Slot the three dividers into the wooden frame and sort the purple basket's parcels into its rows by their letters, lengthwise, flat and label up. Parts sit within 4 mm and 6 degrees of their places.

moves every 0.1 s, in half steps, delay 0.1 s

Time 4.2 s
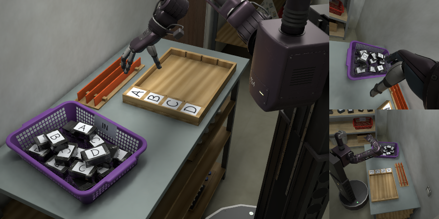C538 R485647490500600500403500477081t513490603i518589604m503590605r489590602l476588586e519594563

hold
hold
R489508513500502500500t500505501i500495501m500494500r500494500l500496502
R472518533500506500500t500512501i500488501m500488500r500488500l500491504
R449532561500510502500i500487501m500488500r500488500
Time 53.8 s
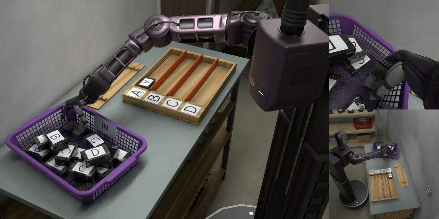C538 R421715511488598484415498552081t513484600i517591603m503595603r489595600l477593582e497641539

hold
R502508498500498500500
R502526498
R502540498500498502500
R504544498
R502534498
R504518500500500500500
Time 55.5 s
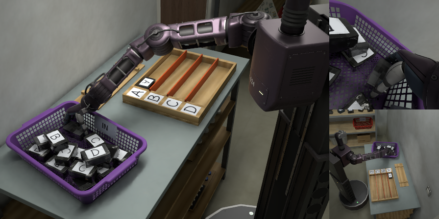C538 R421724511488598484414498551081t513487602i517586605m503585605r489585602l477581589e498648536

Rm500495500r500494500l500495502
Rm500494500r500494500
Rt500509503i500498500m500499500r500499500l500503499
Rt499517505i500495501r500499500
Rt499522506i500493502m500498501
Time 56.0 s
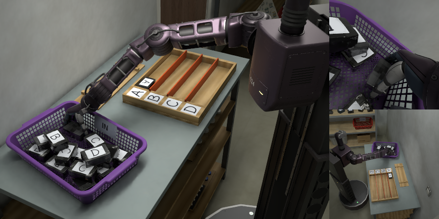C538 R421724511488598484414498551081t513487602i517585605m503582605r489581602l477578591e498648536

R502494500t499518504i500494502m500494500r500496501
R502480500t498515503i500492502m501492500r501494501
R502458500r501494501
R506422503502496498500r501495501e497440530
R511392507506492497500i500494501m500494500
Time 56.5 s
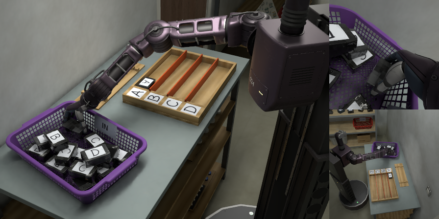C538 R421720512488598484414498551080t513490604i518584606m503582605r490582602l477580590e498645537

R524382519515484492500e508422557
R537390530525474489500
R550420541534464485500
R557456548542456484500e524464559
R565488553546454485500e524484557
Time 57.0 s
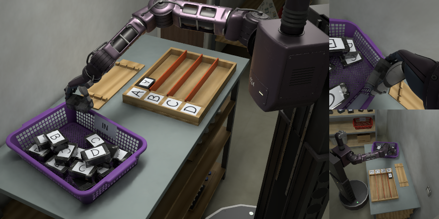C538 R428697518497600500406498534080t513491604i518584606m503582605r490582602l477580590e500629550

R567508555549452489500e526494555
R569518555549452493500e528508557
R569522553549452497500e532512558
R569520553548454501500e536522560
R571522554548454503500e540524560
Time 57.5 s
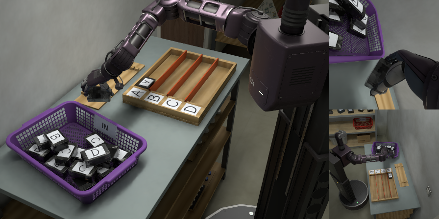C538 R443699533496593537400498495080t513491604i518584606m503582605r490582602l477580590e507627563

R571522556548454507500e546528563
R571524556547454511500
R572526558546452517500t499514503r500496501
R570524558544452519500e583552575
R572524560542452522500e597558576
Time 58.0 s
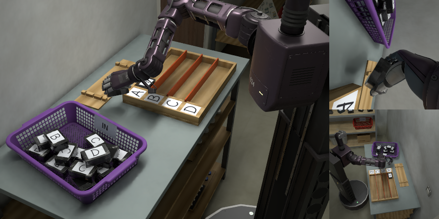C538 R459704547469571563410499457080t513491604i518584606m503582605r489582602l477580590e517633577

R572522564541454526500e601548569
R568520559539454530500t498514503r500497500e589522554
R565520553535458530500e580512543
R552518544526464525500e565506531
R537514532518474518500
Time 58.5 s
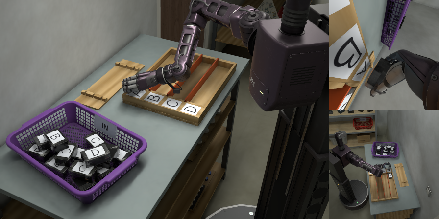C538 R473709561434541563431500428080t512490604i518584606m503582605r489582602l477580590e538642592

R518516516509486511500
R508520503504494504500
R500522498
R500518496
R500510498t499513503i499494502
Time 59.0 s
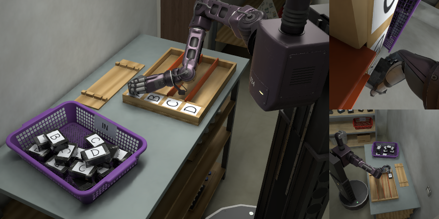C538 R477713564426533559438500422080t512490603i518584606m503582605r489582602l477580590e543644594

hold
hold
hold
Rt500510502i500495501m501496500
Rt500503501i500498500m500499500r500499500
Rt500499500i500501500m500501500r500501500l500501500
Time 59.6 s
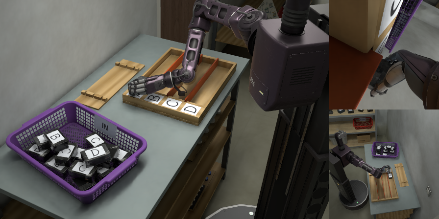C538 R477714564426533559437500422081t512490603i517584606m503582605r489582602l477580590e542645593

Rt500497499i500504499m500504500r500504500l500503499
Rt500496498i500506498m500505500r500506500l500504498
Rt500492495i500509495m500512496r500512497l500512493
Rt500496497i500507496
Rm500507498l499507495
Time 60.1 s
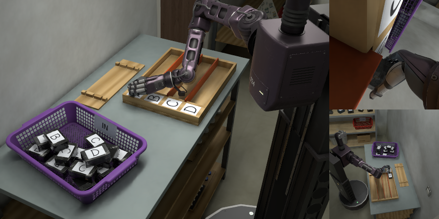C538 R477714564426533559437500422081t512485601i517589604m503589604r489589602l477586587e542645593

Rt503501501l499503498
R498498498495500493500t502501501
R496494500490500485500
R494490501479500470500
R496488504470500461500t499500500
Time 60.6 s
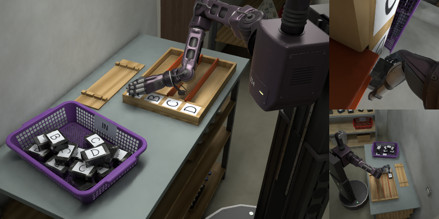C538 R476714564428538558437500422081t514483600i517591603m503596602r489595599l476593582e543643594

R496486504465500454500i501504498
R498486504463500452500t499500500
R496486502465500454500
R496488502466500460500
R494490499468502464500i500503498
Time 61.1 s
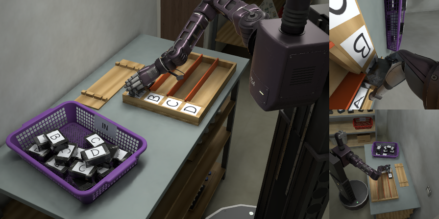C538 R476713565448573543438502422081t513484600i518592603m503596602r489596599l476593582e552636598

R494492501471502467500i500503498
R494494501475500469500i500503498
R496496502477500471500i500503498
R496496502477500471500i500503498
R496496502475502467500i500503498
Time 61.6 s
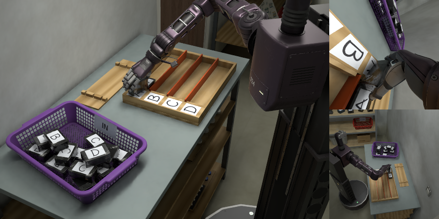C538 R475712565470592525438501422081t513484600i518592603m503596602r489596599l476593582e552635598

R496496502472500463500i500504498
R496498500466500458500
R496498500462500456500
R494496499461500454500i500503498
R492496501462500456500i500503498
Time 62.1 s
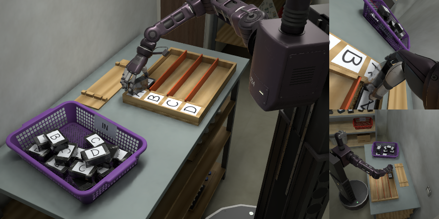C538 R475711565503600498438501422081t513484600i518592603m503596602r489596599l476593582e543638595

R494498499470500463500i500503498
R496500500479500474500i500503498
R500500498488500485500i500503498
Ri500503498
Ri500503498
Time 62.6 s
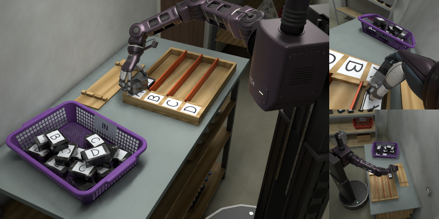C538 R474711565526594479438500421081t513483600i517592603m503596602r489596599l476593582e536642591

Ri500504498
hold
hold
R502498500502508500500
R502498502502514500500
R502498502500518500500
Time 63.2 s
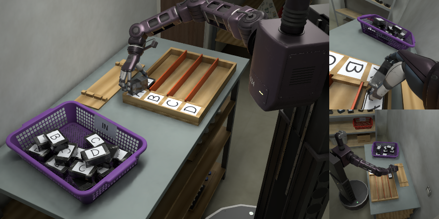C538 R474711565526594478436500423081t513483600i517592603m503596602r489596599l476593582e536642591

R502498500500516500500
R502498498500512500500
hold
hold
hold
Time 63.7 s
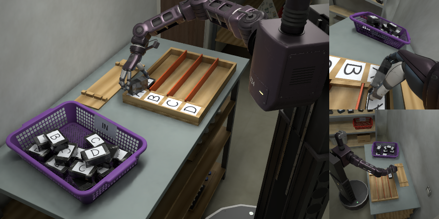C538 R475711565524594476429500430081t513483600i517592603m503596602r489596599l476593582e539641592

hold
R502500498500504500500t500506503i500493502m500494503r500495503l500492505
R502500498500508500500
R502500498500508500500m500494502r500494502
Rt500502501i501502500m500494501r500494501l500499501
Rm500495500r500495500
Ri500502499m500495500r500495500
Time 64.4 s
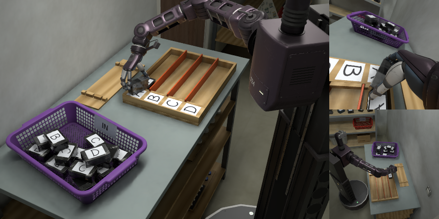C538 R475711565523594475426500433081t513485602i518587605m503587605r489588602l476586587e540641593

Rm500495500r500495500l501498501
Rm500495500r500495500l501497502
Rm500499500r500495500
Rt500509503i500494502m500499500l500495503
Rt500515504i500491502m500498500
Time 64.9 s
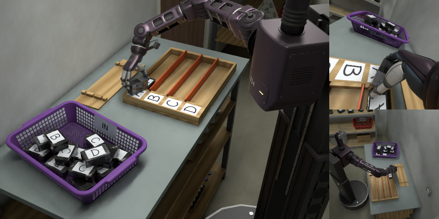C538 R475711565523594475426500433081t513486602i517588604m503583605r489580602l477583589e540641593

Rt500518504i500489502m500495500
Rt499517504
Rt499515503m500494500
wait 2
R500496496505500507500
R503492494513498511500
R505488490524496523500
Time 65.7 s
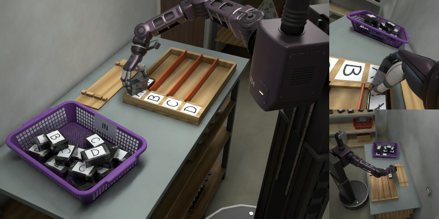C538 R475711565521595477426500433081t513491604i518584605m503584605r489579602l477580590e540640593

R509488489531494529500
R509490489538494536500
R509494489540494538500
R509498489540494540500
R509502489538492540500
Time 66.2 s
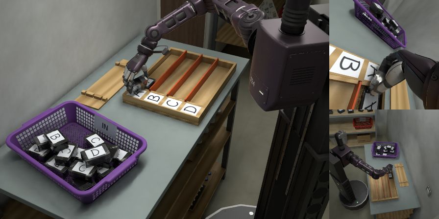C538 R476709565497600505429501430081t513491604i518584605m503584605r489579602l477580590e548636597

R509504489536492538500
R509506489534492536500
R509508491533494534500t501513503m501493501
R507508493533494534500
R505510494532494536500
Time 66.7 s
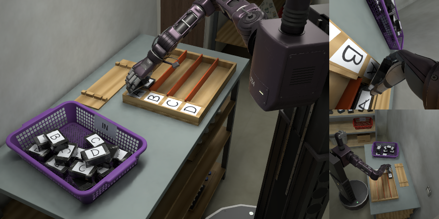C538 R477711564468590531432501426081t513490604i518584605m503583605r489579602l477580590e553634598

R505514494534494540500
R505518494536494542500
R505520494536494542500
R503520494532492540500
R503520494527494533500
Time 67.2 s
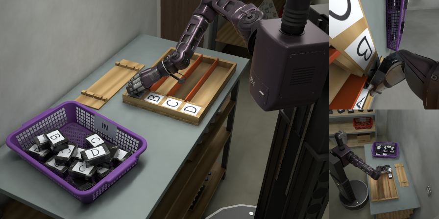C538 R477714564442564550435501424081t514490603i518584605m504583606r489579602l477580590e550638597

R500516496518496524500
R500510498511498513500
hold
hold
R500500498
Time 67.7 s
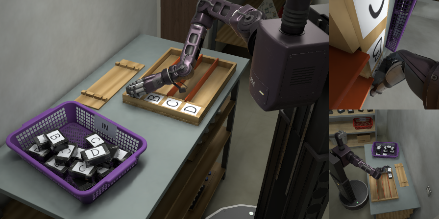C538 R477716563432549555437500422081t513490603i518584605m504583606r489579602l477580590e545642595

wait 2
Rt500509502i499495501m500496500
Rt500502500i500499500m500499500
Rt500498499i500502500m500502500r500502500l500501499
Rt500496498i500503500m500504500r500504500l500503498
Rt500494497i500506498m500509498r500509500l500507497
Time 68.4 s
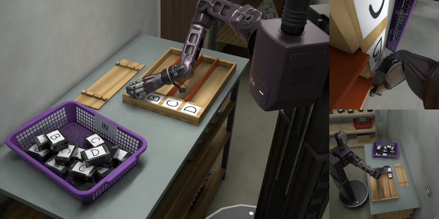C538 R477716563432549555437500422081t513489603i518586605m503585606r489580602l477580590e545642595

Rt499493496i500509496m500509497r500513497l500511494
Rt500497499i500506497r500512497l500509495
Rt501501501l500506496
R500498498498500498500t500502502i500504498
R500492500491500491500t500502501
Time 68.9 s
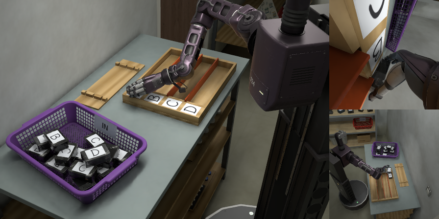C538 R477716563433550555437501422081t513484601i518591603m503594603r489595599l477592583e546642595

R498486500482500480500t499501500l499502499
R496478504473500467500
R496472504466500458500
R496472502466500458500l500499500
R496476500470500463500l500499500
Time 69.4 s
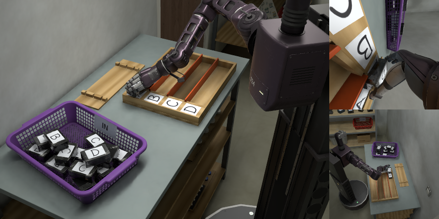C538 R477713564446572544437500422081t512485601i518592603m503594603r489595599l476593582e551637597

R494480499473500467500
R494482501473500469500
R494484503475500471500
R494486503477500471500
R496488504479502472500
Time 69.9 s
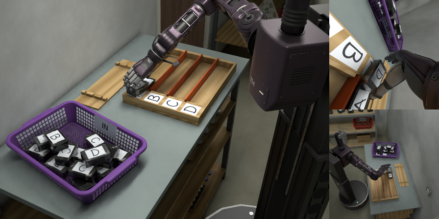C538 R476709564467591526438500422081t512485601i518592603m503594603r489595599l476592582e553633598

R496488502473502465500
R496486502470500461500
R494484497468498462500
R496486498473498471500
R498492496484500482500
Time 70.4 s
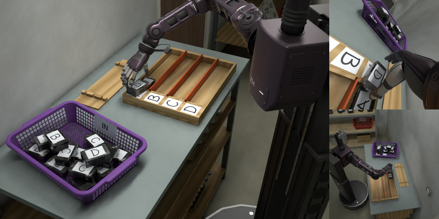C538 R476707565494600505438500422081t512485601i518592603m503594603r489595599l476592582e550634597

R500496498493500491500
hold
hold
hold
R502482502495504493500
R503466506487506487500
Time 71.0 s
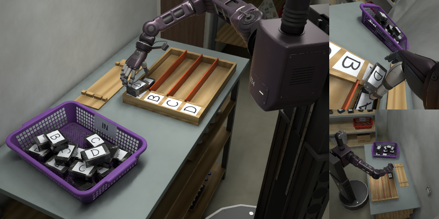C538 R476706564500600500438500422081t512485601i518592603m503594603r489595599l476592582e548636597

R505454511484508484500
R505458511485508486500
R503470506491506491500
hold
hold
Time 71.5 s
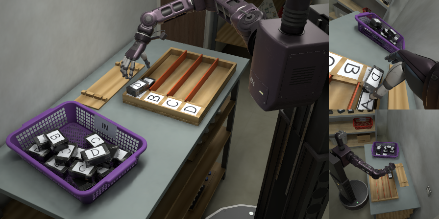C538 R477698566509599489434498425081t512485601i518592603m503594603r489595599l476592582e549634597

hold
hold
hold
R500500498
R500502498
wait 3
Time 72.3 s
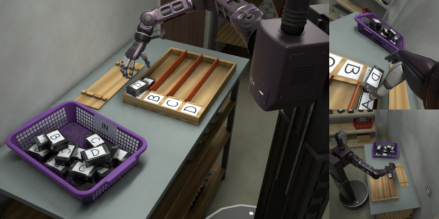C538 R477698567510599489433498425081t512485601i518592603m503594603r489595599l476592582e549634597

R500498498
R500488498e498492500
R500474498e498476500
R502456498e500460500
R502444498e502452500
R502440498e502450500
R500444498e500452500
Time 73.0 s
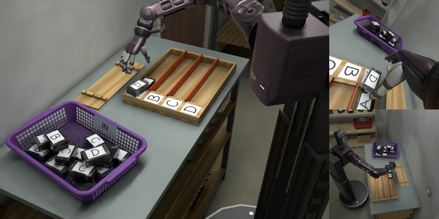C538 R477691567510599489433498425081t512485601i518592603m503594603r489595599l476592582e549628597

R500450498e498452500
R500452498e498452500
R500456496e498452500
R500466496e496458498
hold
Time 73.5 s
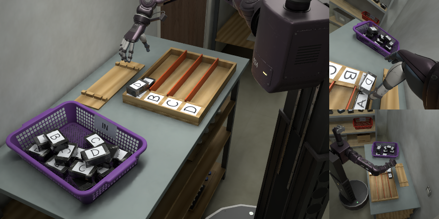C538 R477678567510599489433498425081t512485601i518592603m503594603r489595599l476592582e549615597

hold
hold
hold
R502496498
hold
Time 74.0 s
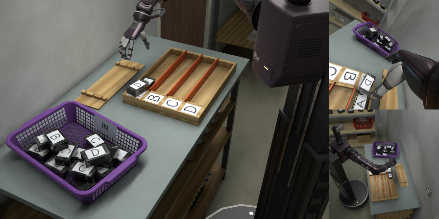C538 R476677567510599489433498425081t512485601i518592603m503594603r489595599l476592582e549614597

R502510498
R500528496
R499556494
R499580492498498498500
R499596492
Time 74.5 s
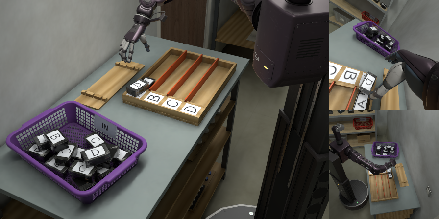C538 R477682566510599489434498425081t512485601i518592603m503594603r489595599l476592582e547615596

R501602492500498500500
R501588494
R501566494500498500500
R501540494
hold
